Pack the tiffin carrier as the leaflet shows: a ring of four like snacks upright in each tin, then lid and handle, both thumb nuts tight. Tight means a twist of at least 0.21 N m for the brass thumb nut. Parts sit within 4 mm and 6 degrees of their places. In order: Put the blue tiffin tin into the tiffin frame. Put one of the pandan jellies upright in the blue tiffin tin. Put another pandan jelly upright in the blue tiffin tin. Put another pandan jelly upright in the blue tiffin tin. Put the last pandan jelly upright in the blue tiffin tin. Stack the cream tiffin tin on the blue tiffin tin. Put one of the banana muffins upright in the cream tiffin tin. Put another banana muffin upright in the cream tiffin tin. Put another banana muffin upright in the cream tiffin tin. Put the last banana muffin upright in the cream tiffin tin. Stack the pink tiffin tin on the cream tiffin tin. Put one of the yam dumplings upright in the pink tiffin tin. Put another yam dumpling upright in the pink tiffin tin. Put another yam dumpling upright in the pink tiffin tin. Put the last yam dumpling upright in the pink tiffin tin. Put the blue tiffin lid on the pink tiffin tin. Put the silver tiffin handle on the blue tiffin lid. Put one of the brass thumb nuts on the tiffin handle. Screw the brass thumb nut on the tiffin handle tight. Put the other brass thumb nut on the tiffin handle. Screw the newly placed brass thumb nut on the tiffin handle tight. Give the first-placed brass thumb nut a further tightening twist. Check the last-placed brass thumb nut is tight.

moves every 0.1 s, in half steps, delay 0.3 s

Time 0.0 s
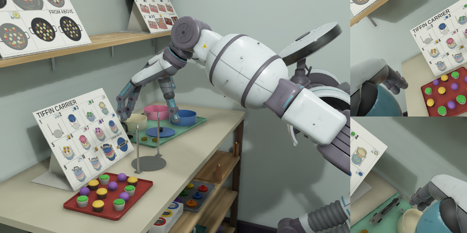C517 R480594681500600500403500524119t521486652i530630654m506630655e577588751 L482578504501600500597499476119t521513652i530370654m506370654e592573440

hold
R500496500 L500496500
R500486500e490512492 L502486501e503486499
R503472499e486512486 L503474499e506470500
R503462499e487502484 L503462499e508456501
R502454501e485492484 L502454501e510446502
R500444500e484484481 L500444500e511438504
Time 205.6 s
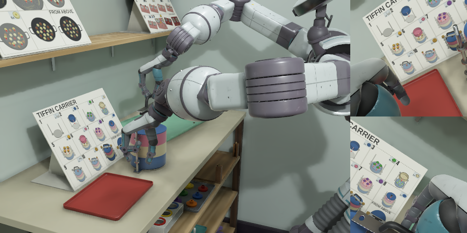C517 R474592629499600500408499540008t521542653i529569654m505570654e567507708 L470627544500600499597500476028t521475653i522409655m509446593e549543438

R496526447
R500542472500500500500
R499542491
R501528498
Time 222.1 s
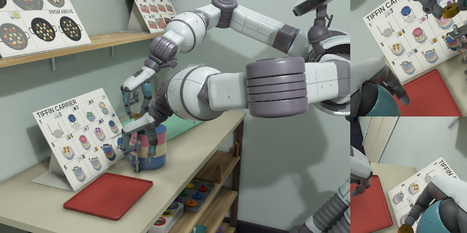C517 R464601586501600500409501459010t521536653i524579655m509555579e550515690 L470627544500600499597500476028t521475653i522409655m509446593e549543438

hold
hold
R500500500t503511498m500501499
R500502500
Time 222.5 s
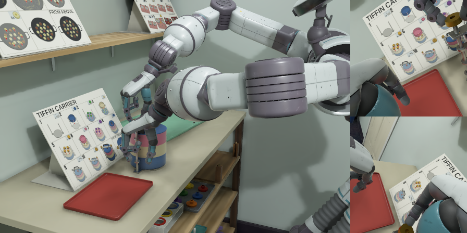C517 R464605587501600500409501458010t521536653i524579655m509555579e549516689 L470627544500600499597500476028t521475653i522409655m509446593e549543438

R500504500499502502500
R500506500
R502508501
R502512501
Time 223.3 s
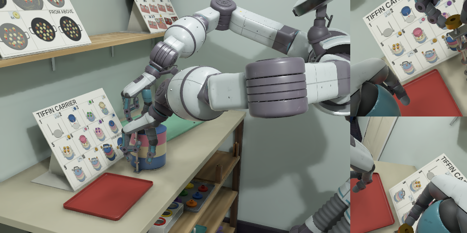C517 R464606586499600500409499459011t522536653i524579655m509556578e549517689 L470626544500600499597500476028t521475653i522409655m509446593e549543438

hold
hold
hold
hold
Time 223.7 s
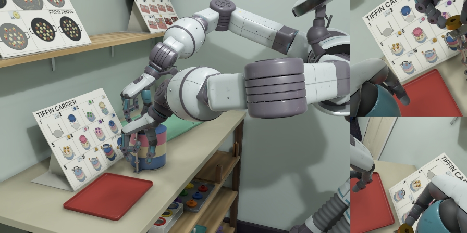C517 R464606587500600500409500459011t523537653i524579655m509556578e549517690 L469627544500600499597500476028t521475653i522409655m509446593e548543438

R497502501
R496504500498498499500
hold
R500500496
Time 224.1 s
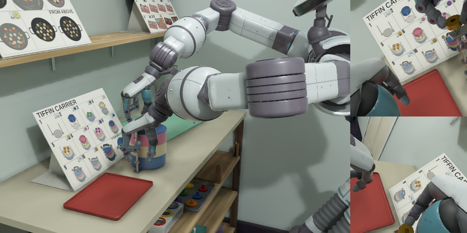C517 R464606587500600500409500459011t523537653i524579655m509556578e549517690 L470627544500600499597500476028t521475653i522409655m509446593e549543438

R502498494
R504500495
R505500498
R506500500
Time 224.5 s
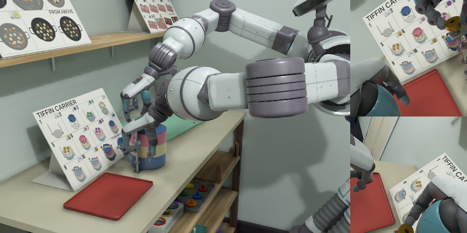C517 R464607587500600499409500459011t523537653i524579655m509556578e549518690 L470627544500600499597500476028t521475653i522409655m509446593e549543438

R506500502
R505500504
R502500505
R500500504
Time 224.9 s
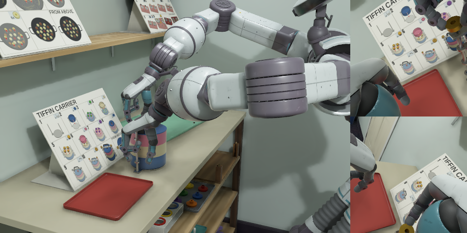C517 R464607586500600499409500459011t522537653i524579655m509556578e549518690 L470627544500600499597500476028t521475653i522409655m509446593e549543438

R499500504t501509498
R497500503
hold
R496500499
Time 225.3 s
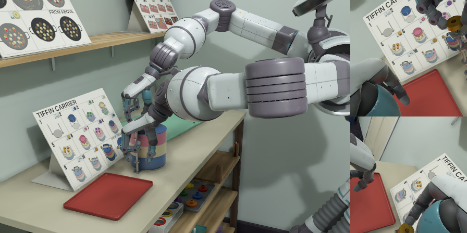C517 R464607587500600499409499458011t522537653i524580655m509556578e549518691 L470627544500600499597500476028t521475653i522409655m509446593e549543438

R497500497
R498500495
R502500494
hold
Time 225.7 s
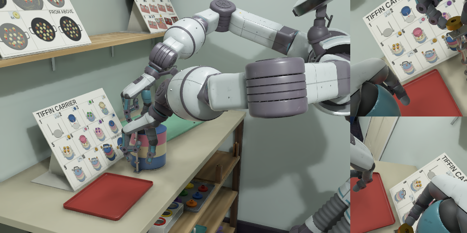C517 R464607587500600499409500458011t522537653i524579655m509556578e549518690 L470627544500600499597500476028t521475653i522409655m509446593e549543438

R503500499
R503502503
hold
hold
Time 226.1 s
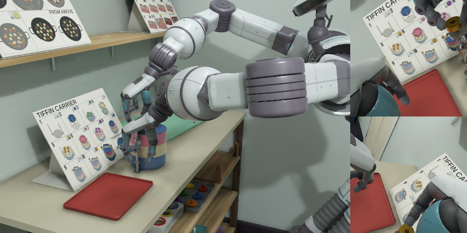C517 R464607586500600499409500459011t521536653i524579655m509556578e549518690 L470627544500600499597500476028t521475653i522409655m509446593e549543438

hold
Rt503511497e500490494
R500502500503502499500
R500504500
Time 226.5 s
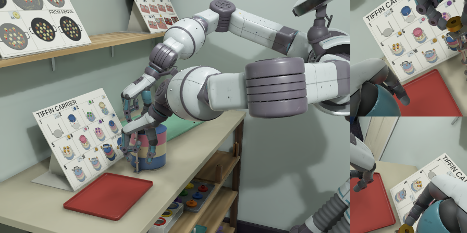C517 R464607586500600499409500458011t521536653i524579655m509556578e549518690 L470627544500600499597500476028t521475653i522409655m509446593e549543438

R500508500
R501510503
R502510501
R502508501
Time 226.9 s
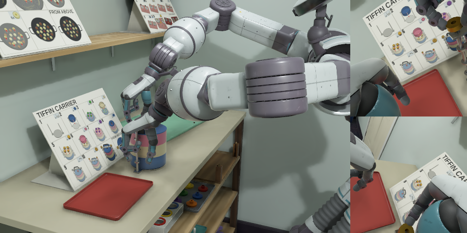C517 R464607586500600500409500459011t522537653i524579655m509556578e549517689 L470627544500600499597500476028t521475653i522409655m509446593e549543438

hold
hold
hold
hold
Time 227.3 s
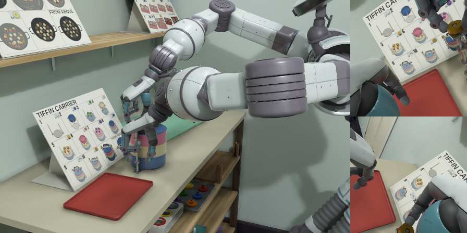C517 R464609587500600500409500459011t522537653i524579655m509556578e548518689 L470627544500600499597500476028t521475653i522409655m509446593e549543438

R501502498500534500500e489536502
R501502498500568500500e476552489
R498504499500588500500
R499502497502598501500
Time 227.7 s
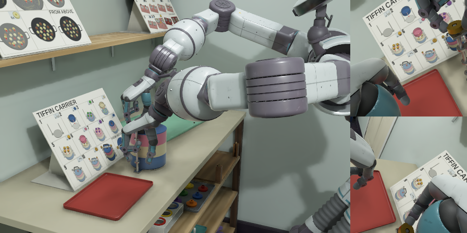C517 R464609587500600500408500461010t522537653i524580655m509556578e548518689 L470627544500600499597500476028t521475653i522409655m509446593e549543438

R499502497502608501500e461488400
R499502497504612501500
R499502497504612500500e462502381
R498502499504612500500e465506382
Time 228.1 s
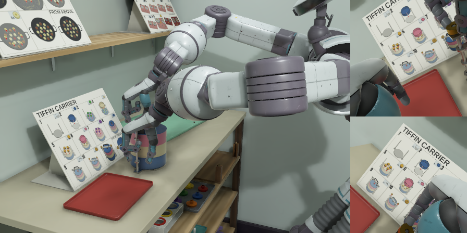C517 R464609587501600498403501525011t522536653i524579655m509556578e543524683 L470627544500600499597500476028t521475653i522409655m509446593e548542439

R499502497504596500500t502506499i501495499e475504396
R497502497504560500500t501501500i500499500
R496500499503528499500t501500500i500501500
R497500501503510499500t501499500i500501500
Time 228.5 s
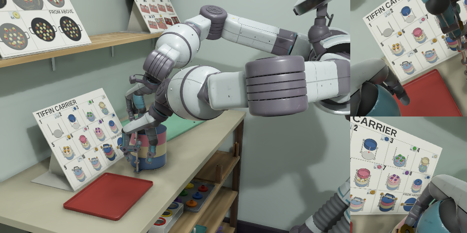C517 R464609587500600498450501587011t521536653i524578654m509556578e536524661 L470626544500600499597500476028t521475653i522409655m509446593e548542439

Rt501499500
Rt501499500i500501500
R500500500t501496500i500504500
hold
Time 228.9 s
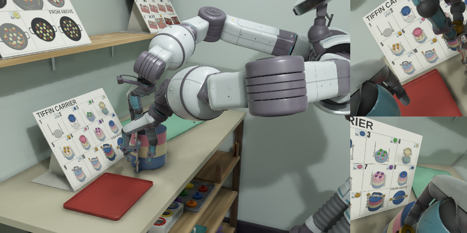C517 R464609586500600499468501595013t520534653i524580655m509556578e534525653 L470627544500600499597500476028t521475653i522409655m509446593e548542439

Ri499503500m500499503
Rt500499500i499502500m500498508
Ri499502500m500499510
Rm500499509
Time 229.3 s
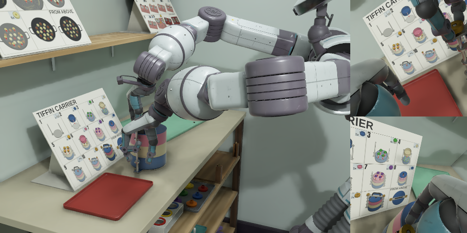C517 R464609586500600500468500595019t521531653i524583655m509556578e534525652 L470627544500600499597500476028t521475653i522409655m509446593e548542439

R503502499m500500506
R503502499498480499500
R502502501498436499500m500500503e517478558
R500498504498400499500e528468590
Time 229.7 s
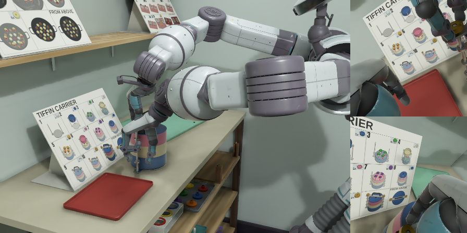C517 R464609586500600500468500595020t521530653i523586655m509554589e534525652 L470627544500600499597500476028t521475653i522409655m509446593e548542439

R502498505499386502500
R500498504497384501500m500501501e539492617
R499500502497384501500
R497500501496390500500t500503500i500497500e539520607
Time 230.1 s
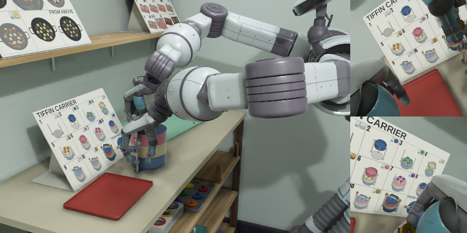C517 R464610587501600500427500568020t521530653i523586655m509554592e536522662 L470627543500600499597500476028t521475653i522409655m509446593e549543438

R498502499496400500500t500505500i500495500e535504577
R498500499496410500500t500505500e532464540
R496494499495438502500t500504500i500496500e522458515
Rt500503499i500497499m500500499
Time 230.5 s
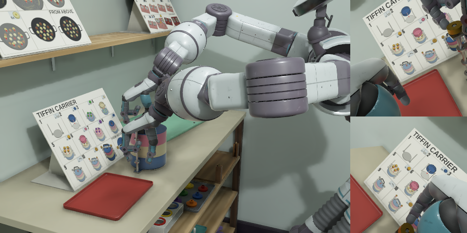C517 R464610587501600501400501494018t521531653i523584655m509555593e544522683 L470627544500600499597500476028t521475653i522409655m509446593e549543438

R502504501496518499500t501508498i501493498m500500496e495522507
R500502500498556499500t501512497i502488497e483548500
R500502500500582500500t501512497i502488497m500500496
R503500499500598500500t502512497i502488497m500500496
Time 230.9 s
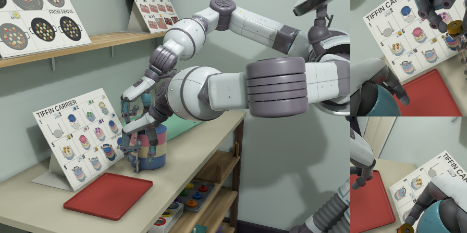C517 R464609587499600500408500460012t521535653i523580655m509555593e548516688 L470627544500600499597500476028t521475653i522409655m509446593e549543438

R503498497502606501500t502512497m500500496e464486407
R501500496503610499500m500500496
R501500496504612500500m500500496e463496383
R501500496504612500500
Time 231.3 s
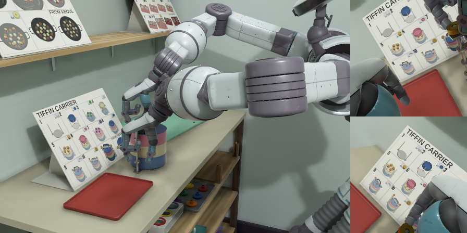C517 R464610587500600498402501520010t521537653i524578654m509555587e544522683 L470626544500600499597500476028t521475653i522409655m509446593e548543438

R502498494504604500500t502508498i501493498e469520394
R500498496503572497500t501502500i500498500m500500501
R499498497503526499500t500499500i500501500m500500502
R500500500503464499500e507486520
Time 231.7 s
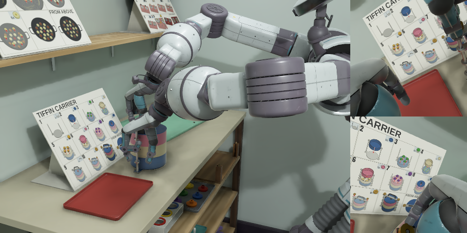C517 R465610587500600498446502584010t520536653i524578654m509555583e536522662 L470626544500600499597500476028t521475653i522409655m509446593e548543439

R499500502502412501500t501499500
R500500504502388501500t500499500i500500499e532476602
R500498504499384502500t500496500i500502500e537488612
R499498502497384501500i500503500e540502616
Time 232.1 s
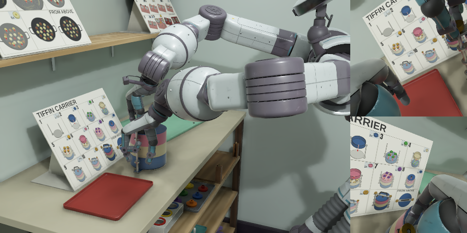C517 R464610586501600499448501585013t520535653i524581655m509555584e535524656 L470627543500600499597500476028t521475653i522409655m509446593e549543439

R499502502496386500500t501502500i499500500m500499508e539518611
R497498501496398500500t502510499i500494499m500499506e537510589
R499500502496410500500t501501500i499500500m500500507e533478553
R496496500496428500500t500499500e526460523
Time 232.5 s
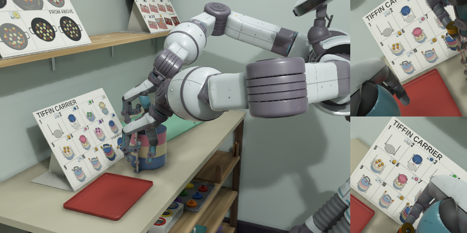C517 R464610587501600501402500519017t520532653i524583654m509555585e541521677 L470627544500600499597500476028t521475653i522409655m509446593e549543438

R496496500496460500500t500503499i501496499m500500501
R500500500496500500500t501510498i502490498m500500496e502506507
R500500500498544499500t501512497i502489497e490536505
R502500501498572499500m500500496e477542483
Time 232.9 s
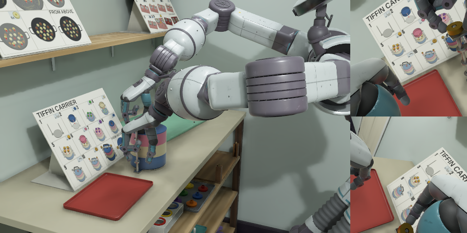C517 R464609587500600501408500461014t521534653i523583654m509554593e548517688 L470627544500600499597500476028t521475653i522409655m509446593e549543438

R503500499500592500500t502512497i501490497m500500496
R501498496502604501500m500500496e466484414
R502500494503610499500m500500496
R501498496504612500500m500500496e462492385
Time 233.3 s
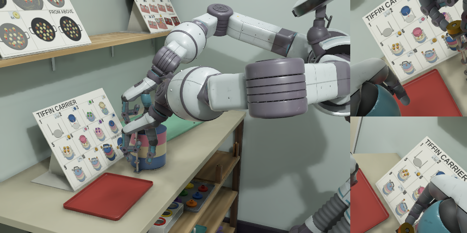C517 R464610587501600498400501494010t521537652i524580654m509554588e546523688 L470627544500600499597500476028t521475653i522409655m509446593e549543438

R500500496504612500500
R500498496504612500500t502511498m500500497e468516387
R500498496504586500500t501505499i501496499m500500499
R500498496504550500500t501500500i500501500m500500502
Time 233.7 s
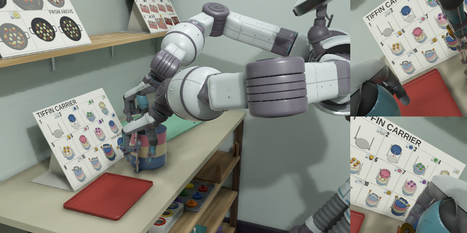C517 R465610587500600498425502566010t521537652i523580654m509554583e539522670 L470627544500600499597500476028t521475653i522409655m509446593e548543439

R501498498503522499500t501499500
R500498500t501499500
Rt501499500i500500499
Rt501498500i500501500
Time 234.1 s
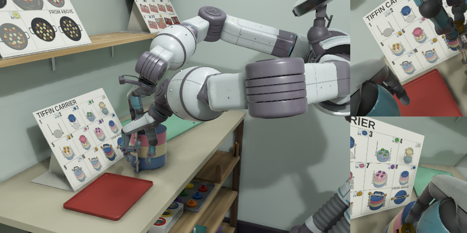C517 R465610586500600499468501595012t520536653i523582654m509554582e534525654 L470627543500600499597500476028t521475653i522409655m509446593e548543438

hold
hold
R500502500
R499502502500474500500i500499500
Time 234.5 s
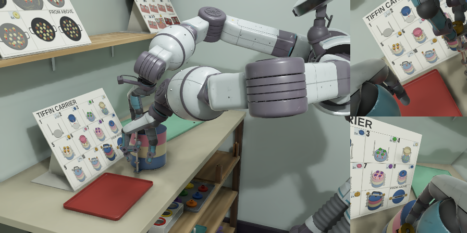C517 R465609586500600499469501595014t521534653i523583654m509554584e534526653 L470627544500600499597500476028t521475653i522409655m509446593e549543438

R499502502500438500500e515478551
R500498504500414500500m500500501
R500498504499408502500t500498500i499501500m500500505e529476588
R500500504497406501500t500497500i499502500m500500507
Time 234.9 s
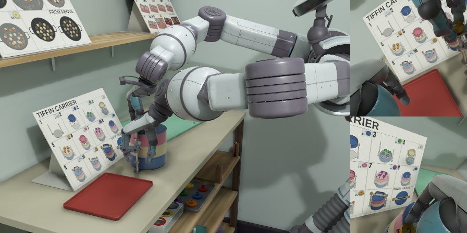C517 R464610586500600499463501593015t521533653i523583654m509554584e534525654 L470627543500600499597500476028t521475653i522409655m509446593e549543438

R499500502497406501500m500500503e532498596
R497500501497406501500i500502501m500500503
R500498500497406501500i500502501m499500504e533518589
R499500502496408499500t500503501i500498501e533520583
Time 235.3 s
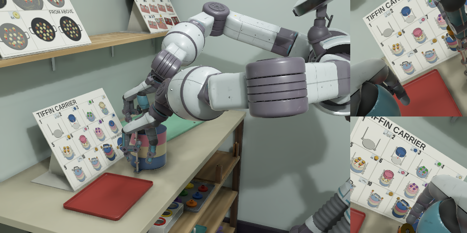C517 R464610587501600501411500545018t521531653i523584654m509554589e539521670 L470626544500600499597500476028t521475653i522409655m509446593e549543438

R499500502496410499500t500504501i500495500e527504557
R496496500496434500500i500493500e523484534
R498498499495468502500i500497499
R501502498496512500500t501506499i501493499m500500498e497522507
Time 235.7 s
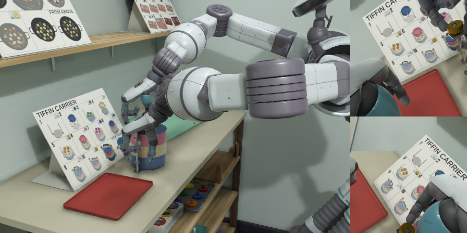C517 R464610587501600501402501480018t521532653i523585655m508554593e545523687 L470627544500600499597500476028t521475653i522409655m509446593e549543438

R501500498498554499500t501510497i502489497m501499496e483548500
R503500499498580499500t501512497i502487497
R503500499500596500500t502510497i501490497m500500496
R504498495503606499500t502509498i501491498m500500496
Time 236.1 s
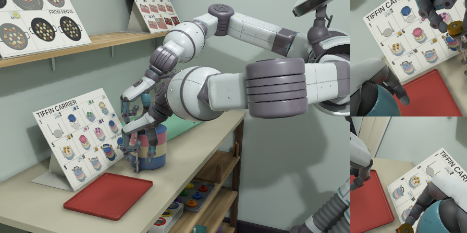C517 R463610587500600500407500464013t521535654i523581655m508554593e548523691 L470627544500600499597500476028t521475653i522409655m509446593e549543438

R502498494504610500500t502508498i501493498m500500496e459490393
R502498494504612500500m500500496
R502498494504612500500m500500496e465502384
R502500494503606499500t503506499i501495499m500500498e471502389
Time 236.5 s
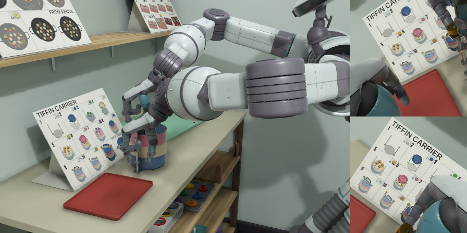C517 R464610587501600498407501538010t520536653i523579655m509554587e541527681 L470626544500600499597500476028t521475653i522409655m509446593e549543438

R500498494504576500500t501502500i500498500m500500501
Rt500499500i500501500m500500503
R498500499503470499500
R499500502500416500500t500498500m500500501e521472568
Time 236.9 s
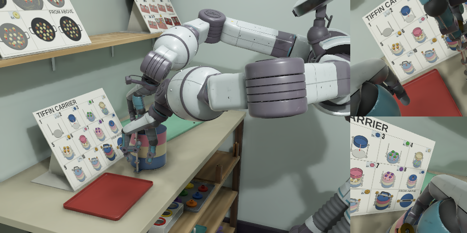C517 R465610587500600498459502591011t519536653i523580655m509554583e534528660 L470627544500600499597500476028t521475653i522409655m509446593e548543438

R500498504500390500500i500499500
R500496504499384502500t500496500i499502500e536484608
R499500504497384501500i499504500
R499500502497388501500t502502500i500498500m500501507e540514609
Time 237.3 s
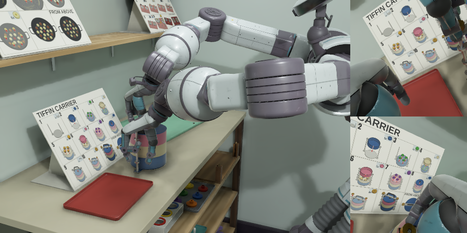C517 R464610586501600500433501574013t519534653i523581655m509553586e535526661 L470627543500600499597500476028t521475653i522409655m509446593e549543438

R497498501496398500500t502503500i500497500
R497500501496408500500t502508499i501492499m500501504e533498566
R497500503496424500500t501502500i500498500m499501502e529468537 Le499502497
R497494501495456502500t501502500i501497499
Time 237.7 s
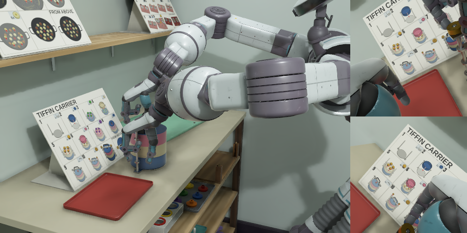C517 R464610587500600501400500503015t520533653i523582655m509554589e543525683 L470626544500600499597500476028t521475653i522409655m509446593e549543438

R501500498496494500500t501508498i501492498m500500498
R501498498498538499500t501512497i502486496m500500496e487536499
R503500497499572497500t501513497e475564486 Le500502500
R503500497500594500500m500500496
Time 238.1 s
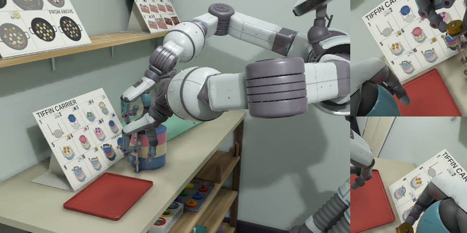C517 R464610587500600500408500460012t521535653i523580655m508555592e548522691 L470627544500600499597500476028t521475653i522409655m509446593e548543439

R504500495502606501500m500500496
R502498494502612501500t503510497i502489497m500500496e458490396
R502498494503612499500t503509498i501490498m500500496
R500498494504612500500i501491498m500500496e464492381
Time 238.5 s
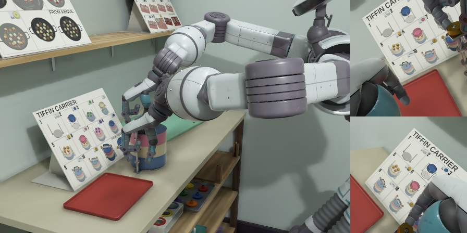C517 R464610587501600498401501512010t520536653i523578654m508555587e544531688 L470626544500600499597500476028t521475653i522409655m509446593e549543438

R500500494504610500500t504508498i501492498e467498378
R501498492504586500500t502504499i501497499m501500500
R498498493504550500500t500501500i500501500m500500503
R497498497503522499500t500499500
